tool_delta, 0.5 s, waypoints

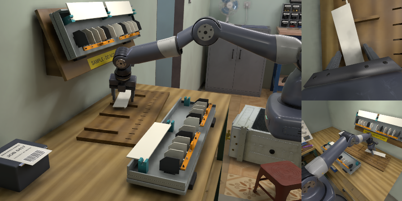R -117 434 1219, -4 90 43, 100 7 -4, 72. Base. Camera 467, 1 34 94, 100 -2 0

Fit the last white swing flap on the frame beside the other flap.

R500500500500500500479
